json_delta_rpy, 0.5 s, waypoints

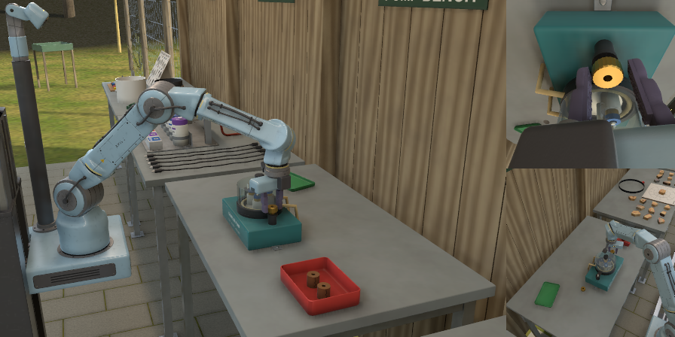R 579 -306 113, 0 0 -100, -97 -23 0, 35. Base. Camera 103 -1548 671, 30 90 -32, 95 -32 -1

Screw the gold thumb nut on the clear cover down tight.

{"arm": {"position": {"x": -12.6, "y": 12.6, "z": -0.6}, "rotation": {"roll": 0.0, "pitch": 0.3, "yaw": 63.8}}, "base": {"forward": 0.0, "left": -0.1, "turn_left": 0.0}}
